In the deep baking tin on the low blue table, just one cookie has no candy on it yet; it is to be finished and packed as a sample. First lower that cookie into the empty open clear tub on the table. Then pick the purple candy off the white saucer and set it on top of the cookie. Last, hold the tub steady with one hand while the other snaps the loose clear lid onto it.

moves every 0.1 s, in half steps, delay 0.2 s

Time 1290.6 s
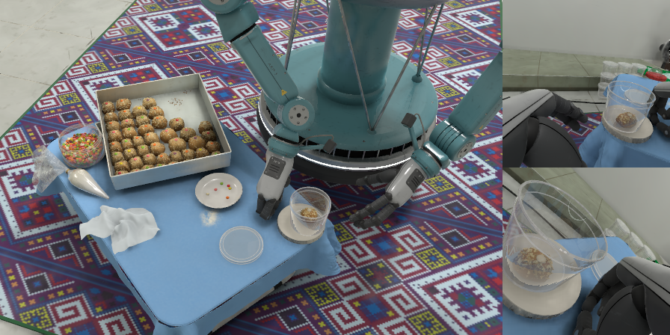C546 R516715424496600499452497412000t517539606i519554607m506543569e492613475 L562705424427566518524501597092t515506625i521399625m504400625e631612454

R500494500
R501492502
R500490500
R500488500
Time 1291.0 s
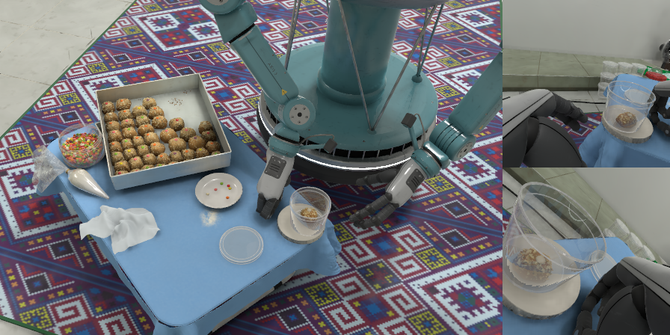C546 R516714424496600499452497412000t517539606i519554608m506543569e491612475 L562705424427566518524501597092t515506625i521399625m504400625e631612455

R500486500
R500488500
R500490500
R500494500
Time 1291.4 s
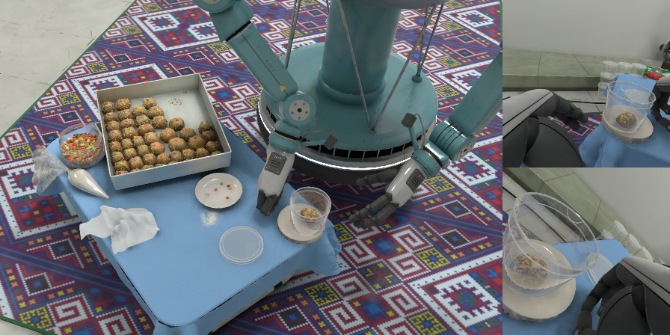C546 R516712424496600499452497412000t517539606i519554608m506543569e488612476 L562705424427566518524501597092t515506625i521399625m504400625e631612455

R500496500
hold
hold
hold
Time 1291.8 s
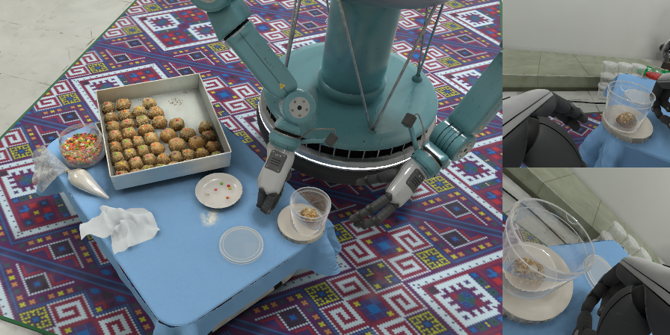C546 R516711424496600499452498412000t517539606i519554608m506543569e487612476 L562705424427566518524501597092t515506625i521399625m504400625e631612455

R502500499
R502500496
R505500494500496500500
R506500491
R507500490499494498500
R506500488499494498500
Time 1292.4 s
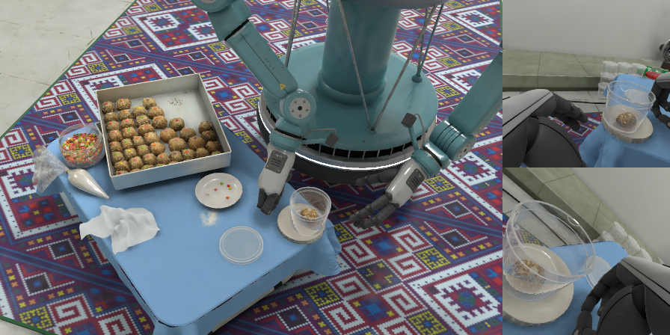C546 R516711423496600499453498412000t517539606i519554608m506543569e488612475 L562705424427566518524501597092t515506625i521399625m504400625e631612455

R506500488500492500500
R508500487500494500500
R509500489500494500500
R507500490500494500500
